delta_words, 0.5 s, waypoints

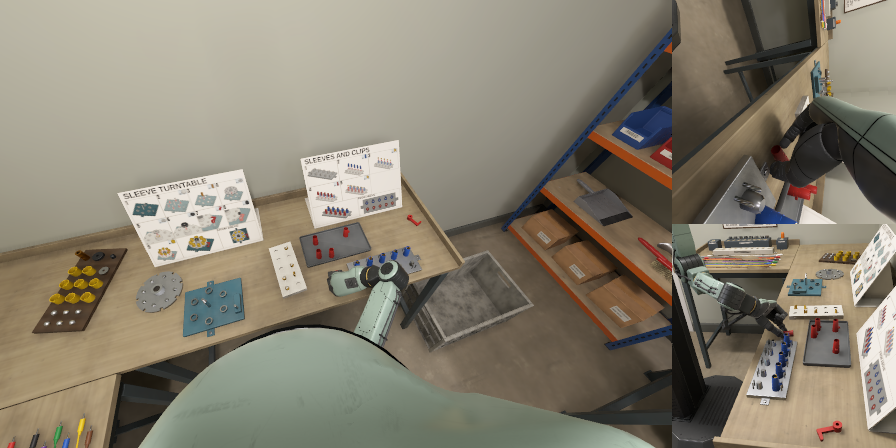R 13 864 416, -20 76 62, -93 6 -37, 14, tips 19 33 149, 21 79 150, 8 53 89, -13 48 79. Base. Head -17 52. Camera 884, 0 79 62, 100 0 0

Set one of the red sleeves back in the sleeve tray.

R right 0 tipaway 0 close 10t500507500i500495500m500500500r500500500 B500500500
